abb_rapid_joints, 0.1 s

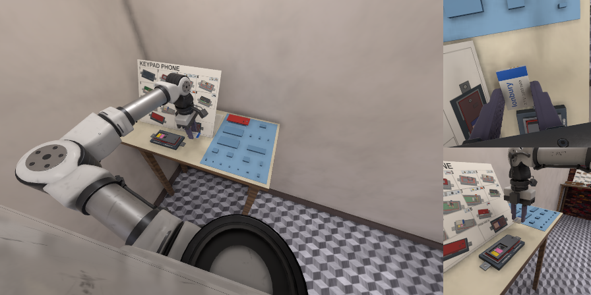R joints -84 100 89 100 77 88 75, 668 271 65, 1 -6 -100, -100 1 -1, 33. Torso joints 566. Camera 244 20 530, 62 17 -77, 27 -96 0
MoveAbsJ [-84.4,100.0,89.1,100.1,76.6,87.7,75.2], vmax, fine, tool0;
g_MoveTo 33.2;
Set_torso [566.2];

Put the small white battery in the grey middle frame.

MoveAbsJ [-86.0,99.9,89.8,94.2,77.8,89.1,83.9], vmax, fine, tool0;
g_MoveTo 28.7;
